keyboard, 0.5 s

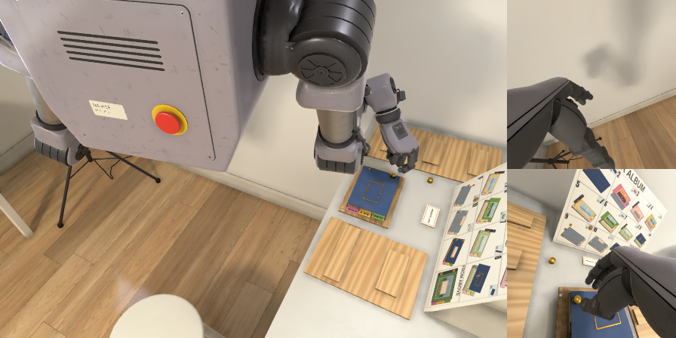R 370 792 753, 0 100 -1, 53 -1 -85, 24, tips 15 28 124, 22 66 125, 5 67 125, -11 40 66, -27 38 59. L -374 726 1042, 0 100 0, -29 0 -96, 96, tips 15 12 123, 26 -105 124, 5 -106 125, -16 -106 122, -40 -102 103. Base. Camera 1619, -4 73 69, 100 5 0

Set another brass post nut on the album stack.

R> d50 r8 s5 q27 z7 thumb 0 -2 0 index 0 2 0 middle 0 2 0
